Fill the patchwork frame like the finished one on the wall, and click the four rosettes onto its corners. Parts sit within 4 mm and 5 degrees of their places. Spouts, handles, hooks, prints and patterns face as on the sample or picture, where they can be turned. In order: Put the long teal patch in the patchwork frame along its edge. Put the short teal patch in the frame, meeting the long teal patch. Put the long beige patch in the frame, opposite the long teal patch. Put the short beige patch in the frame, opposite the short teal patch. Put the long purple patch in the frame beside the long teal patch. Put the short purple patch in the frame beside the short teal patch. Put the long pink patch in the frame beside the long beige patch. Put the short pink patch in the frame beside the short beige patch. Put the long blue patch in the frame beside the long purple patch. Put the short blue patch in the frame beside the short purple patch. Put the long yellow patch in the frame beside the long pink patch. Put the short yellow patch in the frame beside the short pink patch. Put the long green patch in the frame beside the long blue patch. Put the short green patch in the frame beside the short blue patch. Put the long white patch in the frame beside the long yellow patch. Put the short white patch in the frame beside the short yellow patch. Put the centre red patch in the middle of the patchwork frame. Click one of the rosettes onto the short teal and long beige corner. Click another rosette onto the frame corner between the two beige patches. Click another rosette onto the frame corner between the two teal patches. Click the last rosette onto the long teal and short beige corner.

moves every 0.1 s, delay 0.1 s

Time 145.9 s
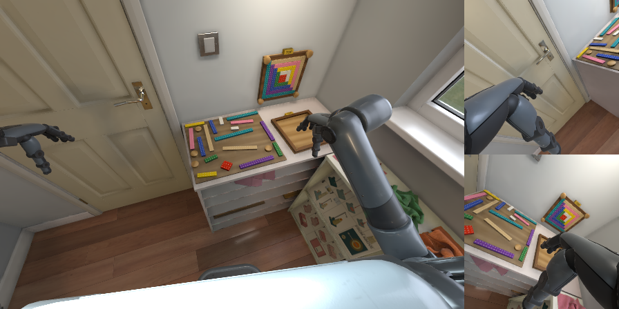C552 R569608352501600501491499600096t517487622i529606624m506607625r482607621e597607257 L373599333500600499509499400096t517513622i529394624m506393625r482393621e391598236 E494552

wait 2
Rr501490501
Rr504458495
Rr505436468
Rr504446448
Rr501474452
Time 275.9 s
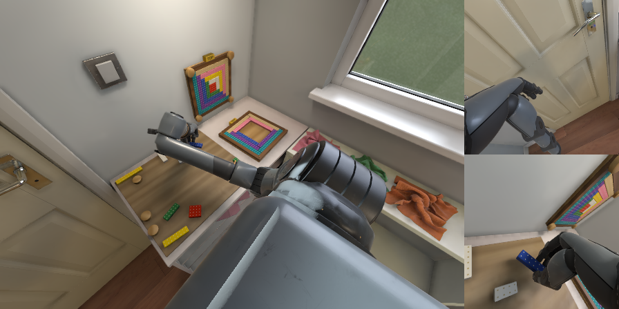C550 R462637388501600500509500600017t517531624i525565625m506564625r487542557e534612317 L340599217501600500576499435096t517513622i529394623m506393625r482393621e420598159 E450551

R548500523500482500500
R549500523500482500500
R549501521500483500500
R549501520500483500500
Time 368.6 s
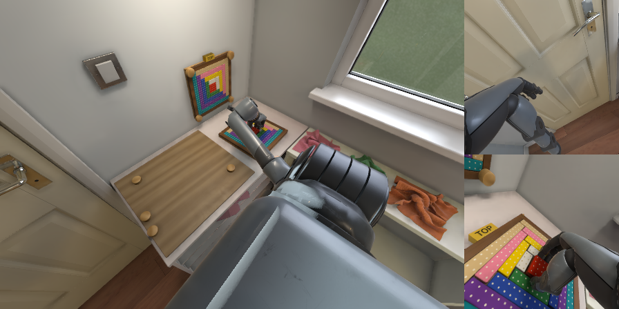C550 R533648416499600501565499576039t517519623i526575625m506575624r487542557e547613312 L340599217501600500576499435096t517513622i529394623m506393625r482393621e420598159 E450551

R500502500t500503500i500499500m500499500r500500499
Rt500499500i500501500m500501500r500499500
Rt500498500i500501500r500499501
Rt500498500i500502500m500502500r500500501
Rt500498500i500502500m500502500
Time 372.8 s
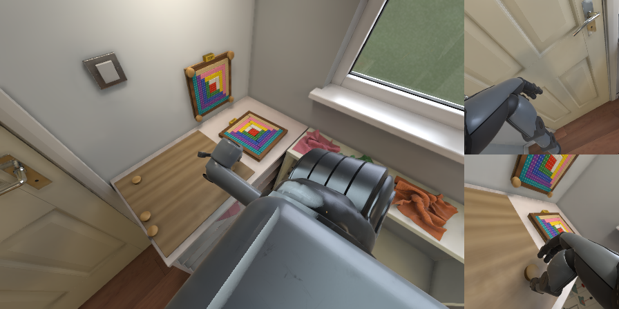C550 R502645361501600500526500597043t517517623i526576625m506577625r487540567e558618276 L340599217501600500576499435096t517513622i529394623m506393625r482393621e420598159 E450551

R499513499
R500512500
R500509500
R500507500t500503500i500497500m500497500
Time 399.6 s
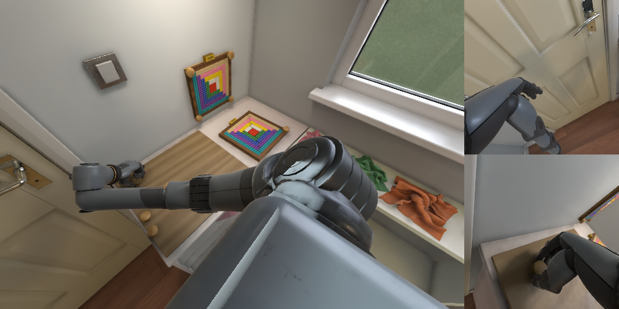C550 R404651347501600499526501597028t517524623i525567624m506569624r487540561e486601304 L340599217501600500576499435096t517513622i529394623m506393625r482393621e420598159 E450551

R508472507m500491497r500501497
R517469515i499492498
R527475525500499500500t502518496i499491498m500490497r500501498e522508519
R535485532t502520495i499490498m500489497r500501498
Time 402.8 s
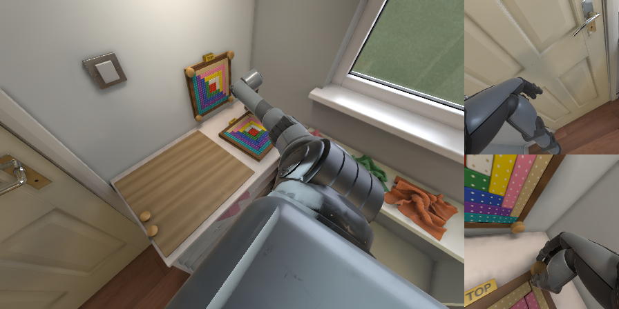C550 R528639456501600500513500599027t517524623i525567624m506568625r486543556e540583344 L340599217501600500576499435096t517513622i529394623m506393625r482393621e420598159 E450551

R502511502500499499500
R500505500
hold
hold
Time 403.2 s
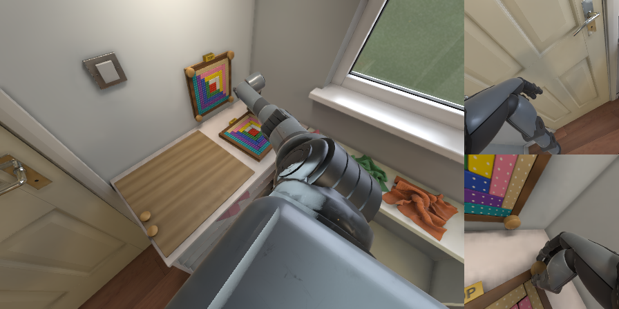C550 R530642458501600500513500599027t517524623i525567624m506568625r486543556e537582345 L340599217501600500576499435096t517513622i529394623m506393625r482393621e420598159 E450551

R500501500
hold
hold
hold
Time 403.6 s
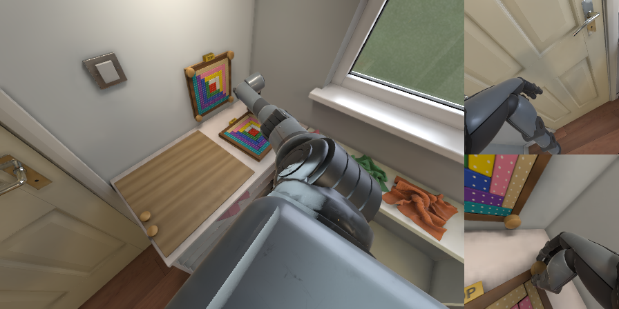C550 R530643458501600500513500599027t517524623i525567624m506568625r486543556e537582345 L340599217501600500576499435096t517513622i529394623m506393625r482393621e420598159 E450551

R499502500500500501500
R498505500
R499505500
R499504500
R500504500
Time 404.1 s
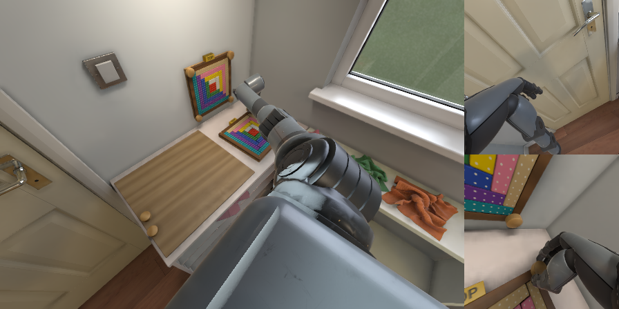C550 R529644458500600500513500599027t517524623i525567624m506568625r486543556e536582345 L340599217501600500576499435096t517513622i529394623m506393625r482393621e420598159 E450551

R500503500
R500503500
R500503500
R500502500
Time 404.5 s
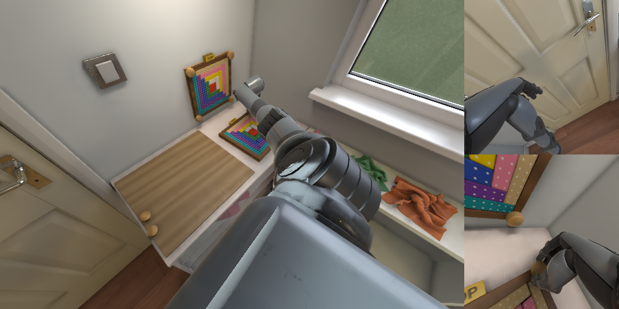C550 R529646458500600500513500599027t517524623i525567624m506568625r486543556e534582346 L340599217501600500576499435096t517513622i529394623m506393625r482393621e420598159 E450551

hold
hold
hold
R500501500
R500502500t502516496i500494498m500492497
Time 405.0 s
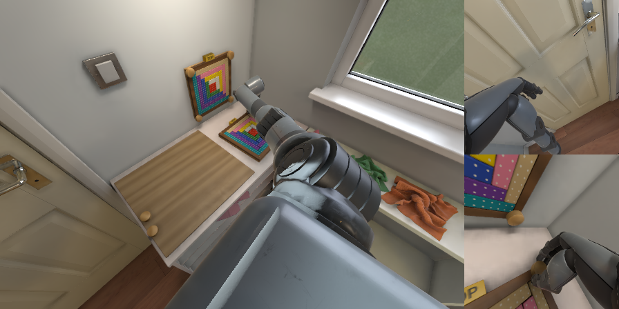C550 R529646458500600500513500599027t517524623i525567624m506568625r486543556e534581346 L340599217501600500576499435096t517513622i529394623m506393625r482393621e420598159 E450551

Rt501505499i500498499m500497499
Rt500499500i500501500m500501500
Rt500499500i500501500m500501500
Rt500498500i500502500m500502500
Rt500498500i500502500m500502500
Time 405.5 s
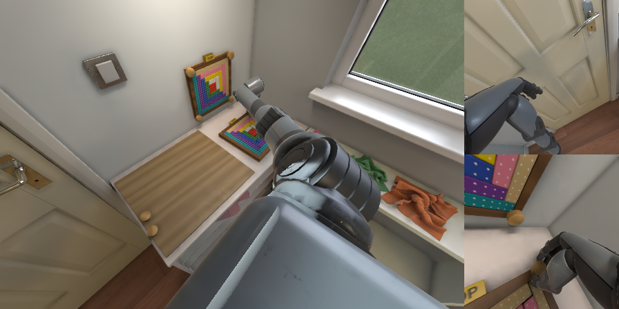C550 R529647458500600500513500599032t517521624i526569624m506571625r486543556e533581346 L340599217501600500576499435096t517513622i529394623m506393625r482393621e420598159 E450551

Rt500496500i500504500m500504500
Rt500497500
Rt500499500i500503500r500499504
Rr500498506
Ri500501500r500497507
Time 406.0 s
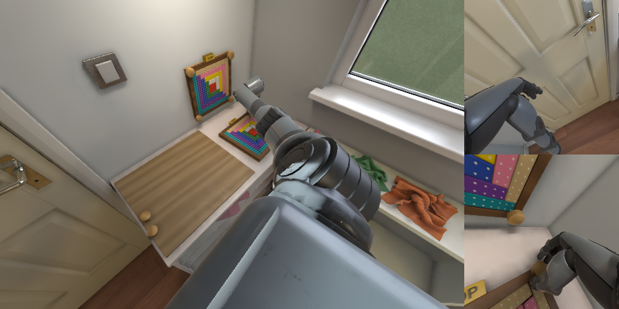C550 R529647458500600500513500599038t517518624i526573624m506574625r487541559e533581346 L340599217501600500576499435096t517513622i529394623m506393625r482393621e420598159 E450551

R500496500t500501500r500499506
R500492500i500501500r500500504
R500491500r500501503
R500492499r500500502
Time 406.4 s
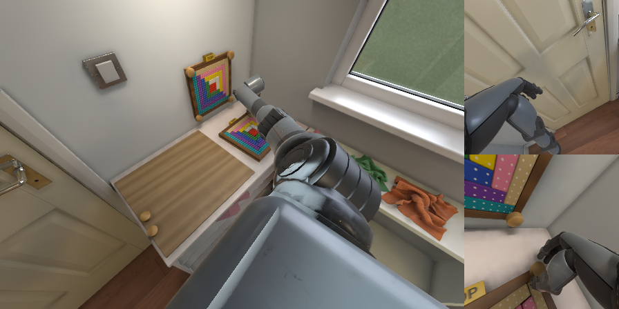C550 R529644458500600500513500599038t517519624i526574624m506574625r487540566e535582345 L340599217501600500576499435096t517513622i529394623m506393625r482393621e420598159 E450551

R500495499
hold
hold
Rt500503500i500498500m500497500
Rt500508500i499493500m500491500
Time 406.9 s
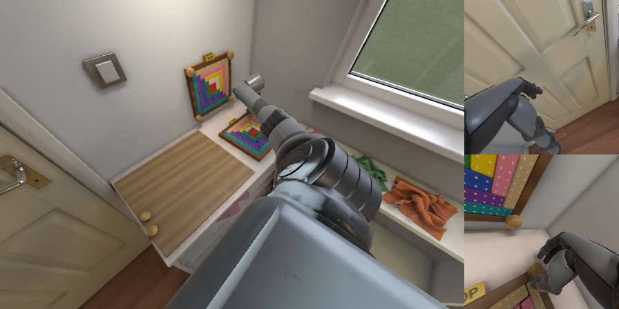C550 R529643458500600500513500599038t517519624i526574624m506574625r487540567e537582345 L340599217501600500576499435096t517513622i529394623m506393625r482393621e420598159 E450551

Rt500512500i499489500m500488500
Rt500511500i499489500m500488500
Rt500509500m500494500
Rt500503500i500495500m500496500
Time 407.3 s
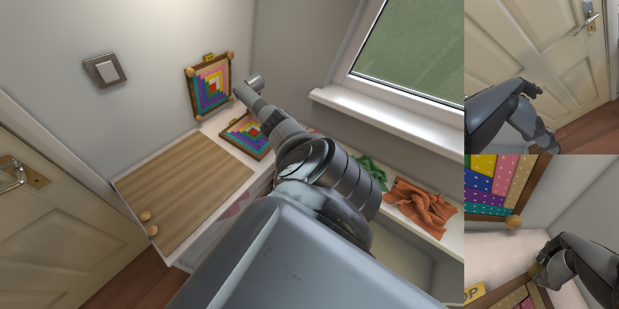C550 R529643458500600500513500599015t517531624i525563625m506562625r487540567e536582345 L340599217501600500576499435096t517513622i529394623m506393625r482393621e420598159 E450551

Rt500499500i500499500
Rt500504499i500497500m500496499r500500499
Rt500502500i500499500m500499500r500501500
R501501500t500504499i500498500m500498499r500500499
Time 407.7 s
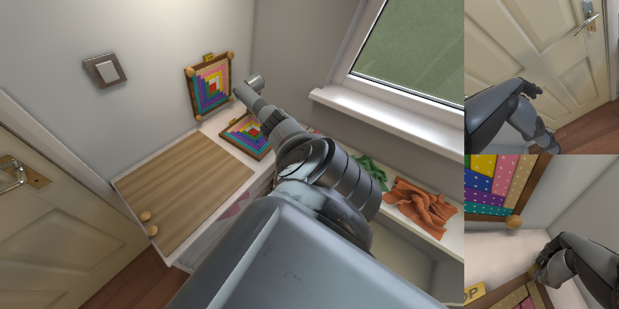C550 R529643458500600500513500599007t517535623i525559625m506558624r487540566e536582345 L340599217501600500576499435096t517513622i529394623m506393625r482393621e420598159 E450551

R501503500t499500500m500501500r500500501
R501506500
R500508500
R500511500i500501500
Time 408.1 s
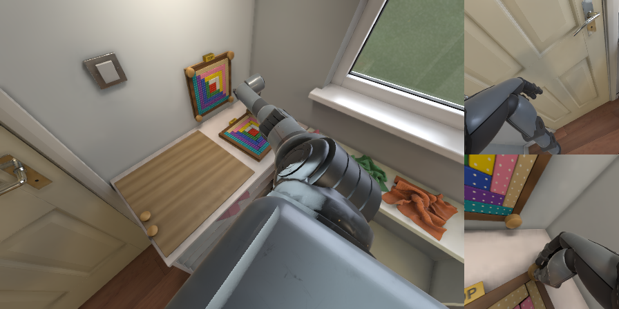C550 R529644458500600500513500599007t517535623i525558624m506558624r487540567e535582346 L340599217501600500576499435096t517513622i529394623m506393625r482393621e420598160 E450551

R501513500
Rt501499501m500501501
R501512499
R501508500m500502501
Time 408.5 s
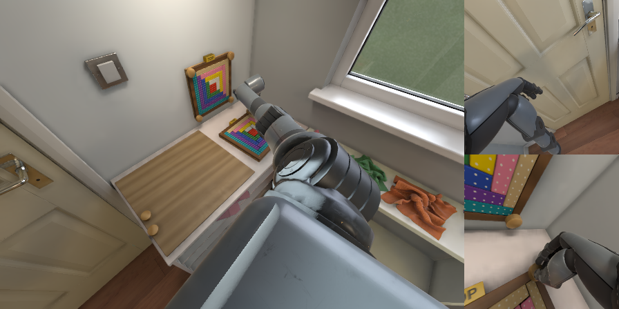C550 R529644459500600501512499599007t516535623i525559624m506558624r487540567e534581347 L340599217501600500576499435096t517513622i529394623m506393625r482393621e420598160 E450551

R501503500
R501497499
R500491499
R500488500
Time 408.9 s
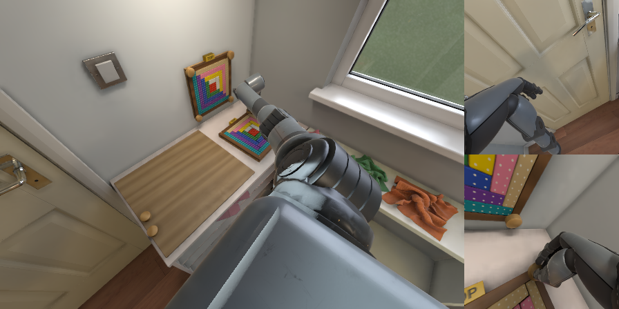C550 R529642457500600500513500599009t517534624i525559624m506560625r487540567e537582344 L340599217501600500576499435096t517513622i529394623m506393625r482393621e420598159 E450551

R501490499m500499499
R500495499t500501499
R500499500
hold
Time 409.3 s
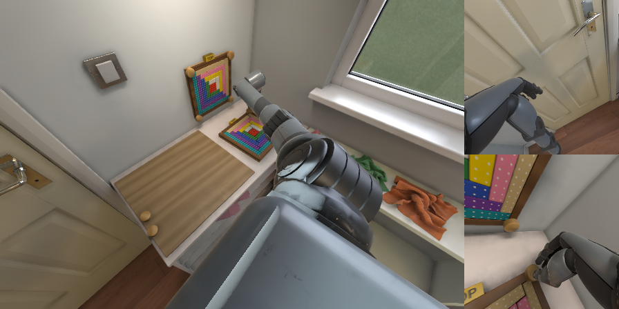C550 R529640458500600500513500599008t517535623i525559624m506559624r487540567e539582345 L340599217501600500576499435096t517513622i529394623m506393625r482393621e420598159 E450551

hold
hold
R494498492500499500500
R488498483500497500500
R481499472500495500500e530521481
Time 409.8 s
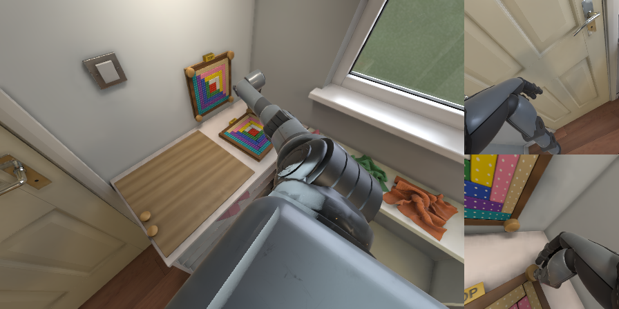C550 R528639457500600500512500599008t517535623i525559624m506559624r487540567e540584344 L340599217501600500576499435096t517513622i529394623m506393625r482393621e420598159 E450551

R476499463500494500500t500496500i500504500m500504500
R472500457499493500500t500490500i501509500m500510500
R470500455499493501500t500485500i501514500m500515500
R469500455499493501500t500485500i501514500m500514500
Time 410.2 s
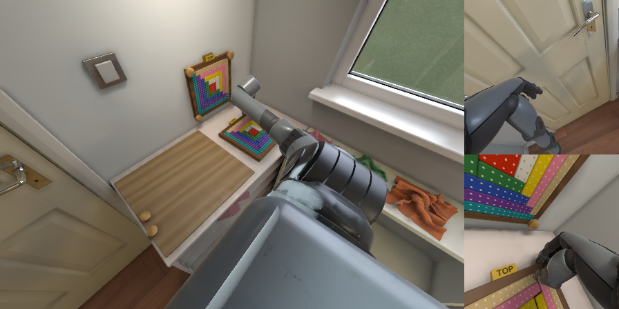C550 R516639440501600500502500600019t517529623i525565624m506565624r487540567e554595332 L340599217501600500576499435096t517513622i529394623m506393625r482393621e419598159 E450551

R469501455499492500500
R469501455499492500500
R468501455499492500500e509510483
R468500455499493500500e507509485
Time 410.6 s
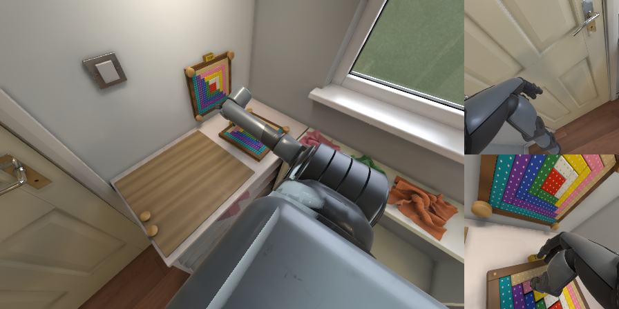C550 R503639420501600501491500600043t517517623i526576624m506576624r487540567e559601323 L340599217501600500576499435096t517513622i529394623m506393625r482393621e420598159 E450551

R469500455499493500500e505509486
R469501455499492500500e503509486
R469500455500492500500e501508488
R469500455500494500500
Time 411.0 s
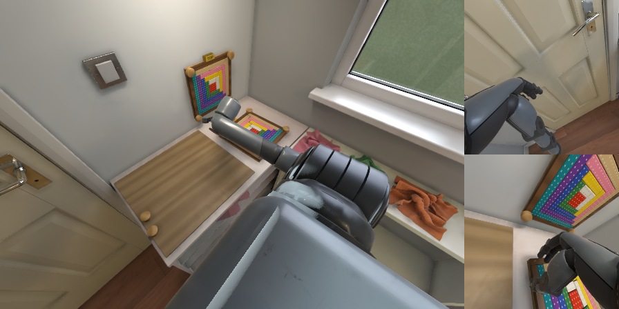C550 R489639401501600501480500598043t517517623i526576624m506576624r487540567e561605317 L340599217501600500576499435096t517513622i529394623m506393625r482393621e420598159 E450551

R469500455499495500500
R469501455
R470500456
R470500456500499500500
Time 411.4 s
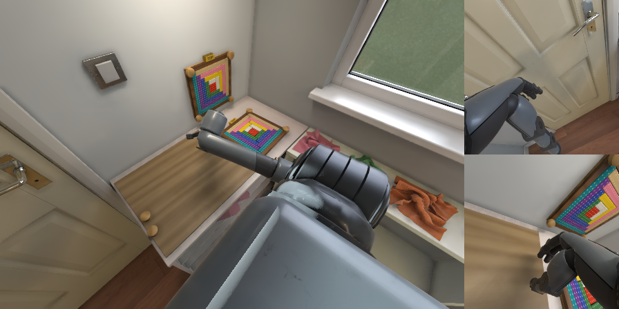C550 R475639382501600500474500597043t517516623i526576624m506576624r487540567e557610312 L340599217501600500576499435096t517513622i529394623m506393625r482393621e420598159 E450551

R469500455e485509493
R469500455e482509494
R470499456e479509493
R470499456e477509492
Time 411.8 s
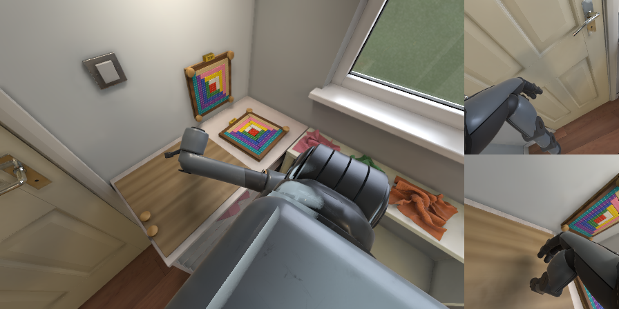C550 R463639365501600501474500597043t517516623i526576624m506576624r487540567e551613310 L340599217501600500576499435096t517513622i529394623m506393625r482393621e420598159 E450551

R469500455e475508491
R469500455e473508491
R470500456e472507490
R470500456e471506489
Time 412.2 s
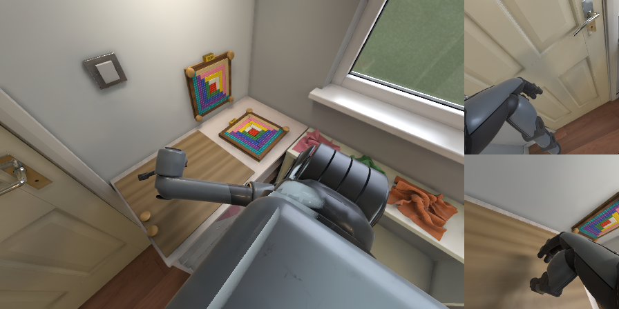C550 R449639346501600501474500597043t517516623i526576624m506576624r487540567e541616306 L340599217501600500576499435096t517513622i529394623m506393625r482393621e420598159 E450551

R470500455e470505488
R470500455e470504486
R470501456e469502485
R472504459e472500485
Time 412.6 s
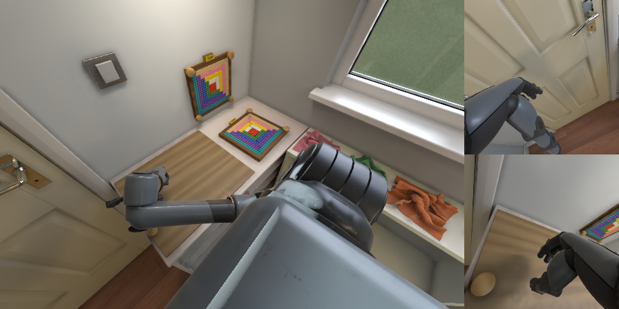C550 R434639324501600500474500597043t517516623i526576624m506576624r487540567e524619300 L340599217501600500576499435096t517513622i529394623m506393625r482393621e420598159 E450551

R475507463e476500486
R482509474
R490511486
R496508494500500501500
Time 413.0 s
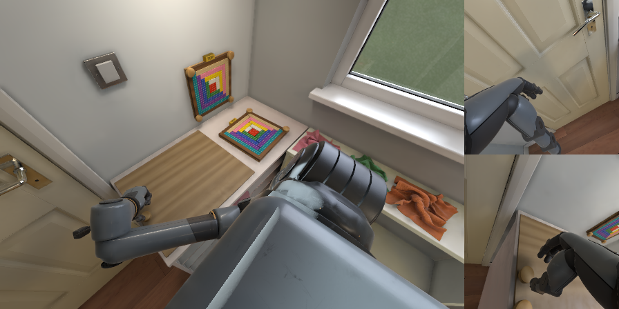C550 R425642311502600500474500597043t517516623i526576624m506576624r487540567e517619296 L340599217501600500576499435096t517513622i529394623m506393625r482393621e420598159 E450551

R500504499
hold
R500501500
hold
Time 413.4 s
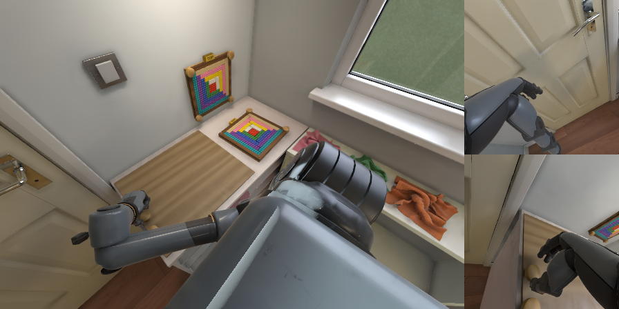C550 R424644310501600500474500597043t517516623i526576624m506576624r487540567e517619295 L340599217501600500576499435096t517513622i529394623m506393625r482393621e420598159 E450551

R500500500
hold
hold
R501506500
R500511500
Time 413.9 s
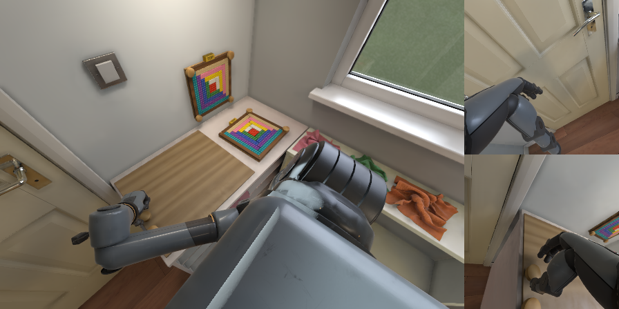C550 R424644310501600500474500597043t517516623i526576624m506576624r487540567e517619295 L340599217501600500576499435096t517513622i529394623m506393625r482393621e420598159 E450551

R500513500
R500512500
R501509500
R500506500t500503500i500498500m500498500
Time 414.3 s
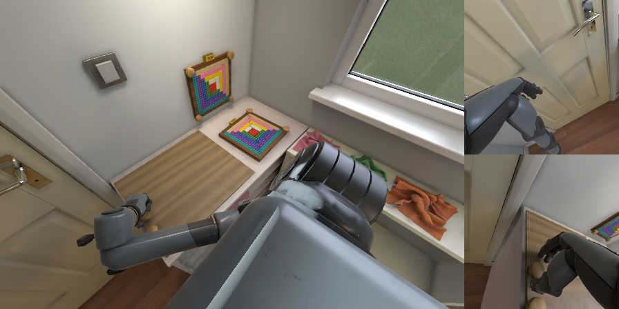C550 R424650310501600500474500597043t517516623i526576624m506576624r487540567e518619294 L340599217501600500576499435096t517513622i529394623m506393625r482393621e420598159 E450551

R500504500t500505500i500496500m500496500
R500502500
Rt500504500i500496500m500496500
Rt500503500i500496500m500496500
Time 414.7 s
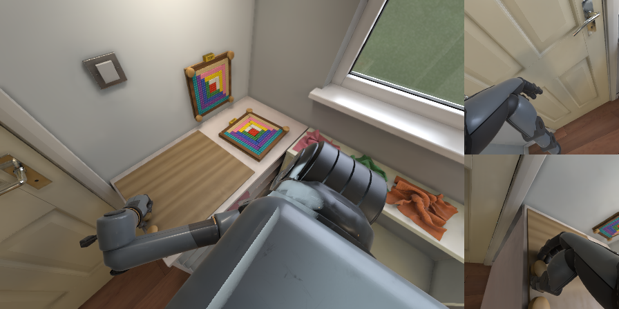C550 R424651310501600500474500597036t517521623i526573624m506573624r487540567e518619294 L340599217501600500576499435096t517513622i529394623m506393625r482393621e420598159 E450551

Rt500503500i500496500m500496500
Rt500503500i500496500m500496500
Rt500498500i500496500m500501500
Ri500496500
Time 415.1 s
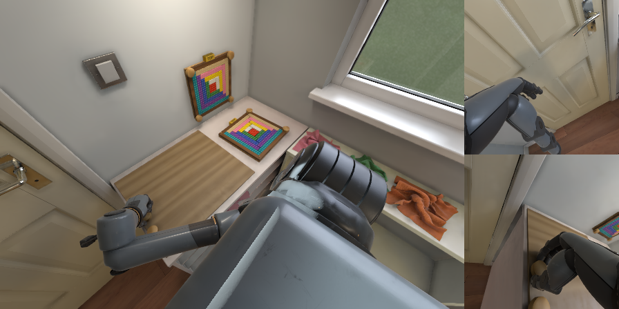C550 R424651310501600500474500597031t517522623i526569624m506570624r487540567e518619294 L340599217501600500576499435096t517513622i529394623m506393625r482393621e420598159 E450551

Rt500505500i500499500m500498500r500500499
Rt501514498i500497499m500494499r500500497
hold
Rt501510498r500500497
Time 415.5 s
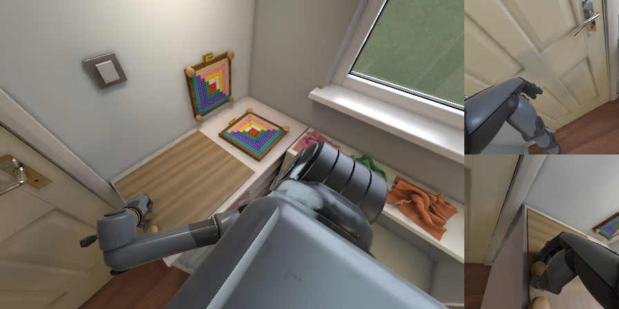C550 R424651310501600500474500597029t517523624i525568625m506570625r487540565e518619294 L340599217501600500576499435096t517513622i529394623m506393625r482393621e420598159 E450551

R500499500t501512497i500494499m500493498r500500497
R500490500t501513497r500500497
R502480502t501515496i499492498m500491497r500500497
R510471509r500500497
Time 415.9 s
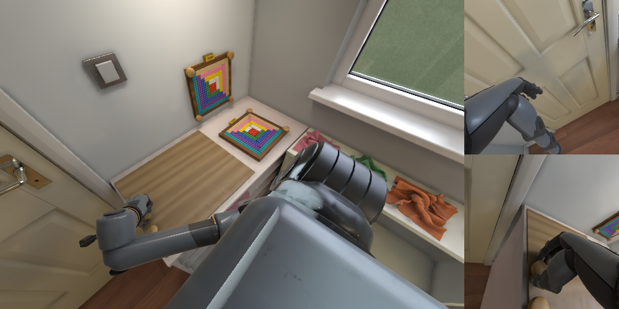C550 R424648310501600500474500597028t517524623i525568625m506570625r487540562e518619294 L340599217501600500576499435096t517513622i529394623m506393625r482393621e420598159 E450551

R520469518500501499500t501515496e510499510
R531476527500502499500t501516496m500491497r500501497e521500513
R539486534500502500500t501518496i499491498m500490497e532501513
R542493537t502520495i499490498m500489497e539500511
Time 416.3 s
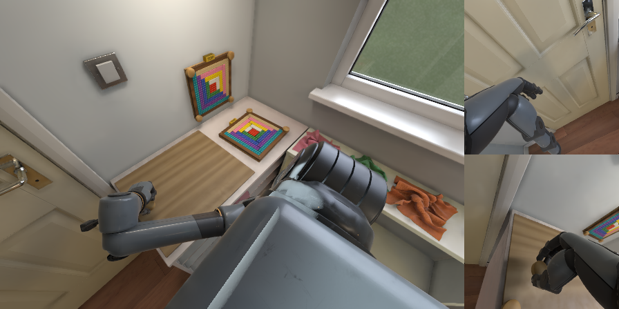C550 R434637319501600500476500597028t517524623i525567624m506569625r487541558e527619299 L340599217501600500576499435096t517513622i529394623m506393625r482393621e420598159 E450551

R542497536500502500500m500489496r500501499e541498509
R543500536i499490497r500501499
R544501535500502499500
R545500534
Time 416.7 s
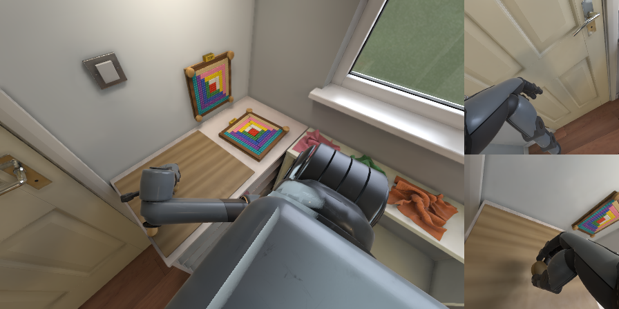C550 R453636334501600500478500597027t517524623i525567625m506569624r487542557e545618301 L340599217501600500576499435096t517513622i529394623m506393625r482393621e420598159 E450551

R546500532500502500500
R546501531e543486498
R547501530500502500500e543484496
R548500529
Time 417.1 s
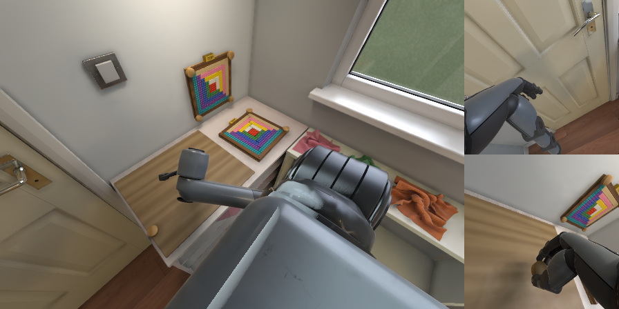C550 R474636348501600500480500598027t517524623i525567624m506569624r486542557e564612299 L340599217501600500576499435096t517513622i529394623m506393625r482393621e420598159 E450551

R548500527501502500500
R549500526501502500500
R550501525500502499500
R551500524500502499500
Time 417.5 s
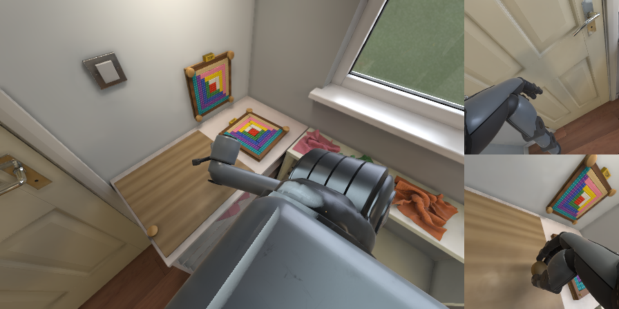C550 R495636359500600500482500598027t517524623i525567624m506569624r486542557e580604292 L340599217501600500576499435096t517513622i529394623m506393625r482393621e420598159 E450551

R552501523500502500500e528479481
R551502522501502500500e525479481
R551503521501502500500e520481481
R549505519500502500500e516483482
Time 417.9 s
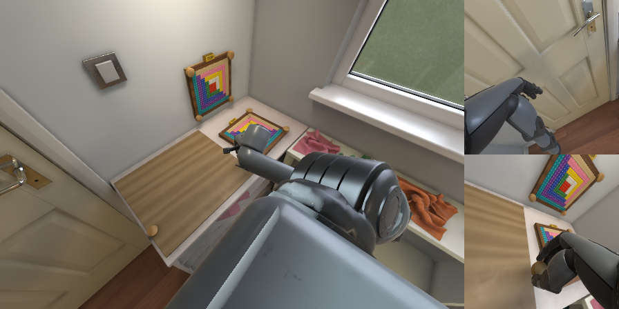C550 R515636367501600500484500599027t517524623i525567624m506569624r486542557e588597286 L340599217501600500576499435096t517513622i529394623m506393625r482393621e420598159 E450551

R543509517500502500500e512487486
R528513511
R513515505
R503511501
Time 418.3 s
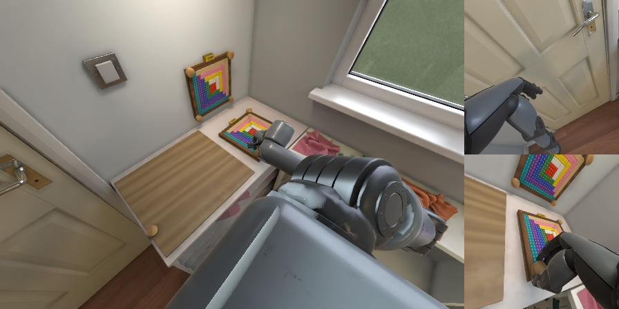C550 R533640374500600500486500599027t517524623i525567624m506569624r486542557e593592279 L340599217501600500576499435096t517513622i529394623m506393625r482393621e419598159 E450551

R500506500
hold
hold
hold
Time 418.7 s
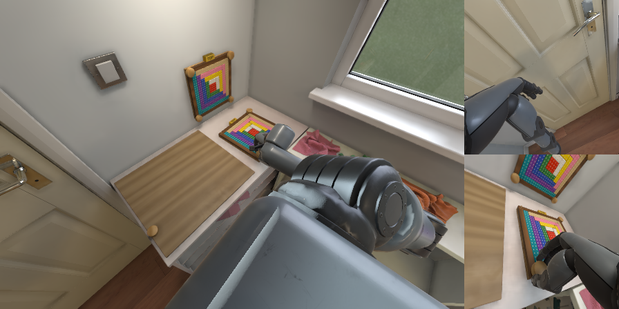C550 R534643374501600500487500599027t517524623i525567624m506569624r486542557e593593279 L340599217501600500576499435096t517513622i529394623m506393625r482393621e420598159 E450551

R499502499501500499500
R498504499
R499504499
R500503500
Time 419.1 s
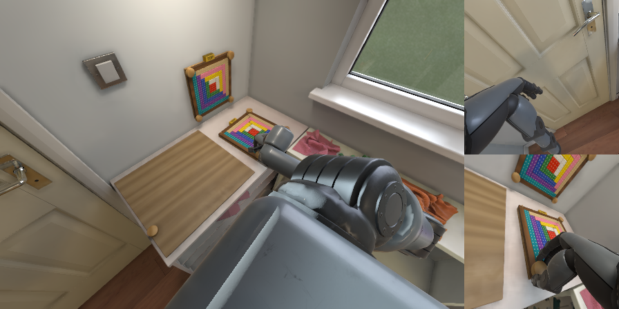C550 R533644374502600501486499599027t517524623i525567624m506569624r486542557e592593279 L340599217501600500576499435096t517513622i529394623m506393625r482393621e420598159 E450551

R500503500
R500503500
R500503500
R500504500
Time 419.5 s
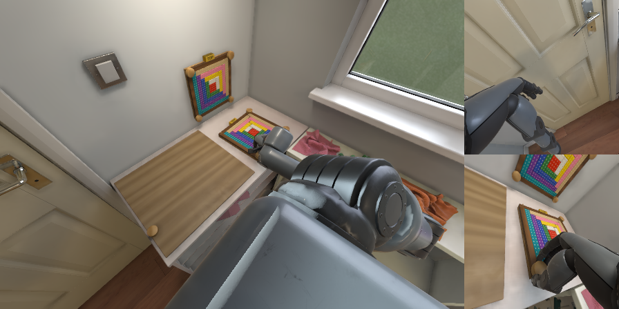C550 R533645374502600501487499599027t517524623i525567624m506569624r486542557e592594279 L340599217501600500576499435096t517513622i529394623m506393625r482393621e420598159 E450551

Rt503521494
hold
hold
R500501500
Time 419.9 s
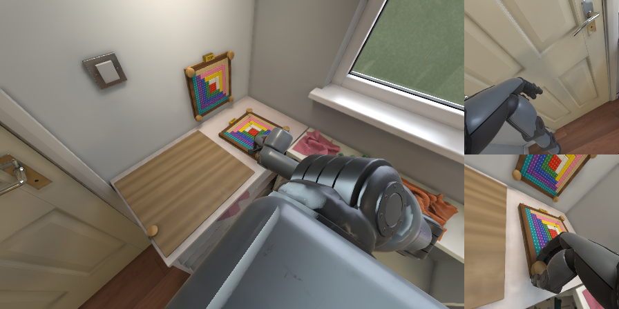C550 R533646374502600501487499599027t517524623i525567624m506569624r486542557e592594278 L340599217501600500576499435096t517513622i529394623m506393625r482393621e420598159 E450551

R500502500t502516496i499493498m500492497
Rt501505499i500498499m500497499
R500501500t500499500i500501500m500501500
Rt500499500i500501500m500501500
Rt500498500i500502500m500502500
R500501500t500498500i500502500m500502500
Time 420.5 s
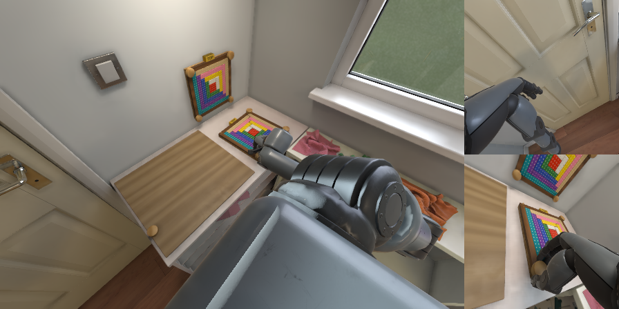C550 R533646374502600501486499599031t517522623i525568624m506571624r486542557e592594278 L340599217501600500576499435096t517513622i529394623m506393625r482393621e420598159 E450551

Rt500497500i500504500m500504500
Ri500503500m500503500
Rt500499500i500503500r500499504
Ri500502500r500498506
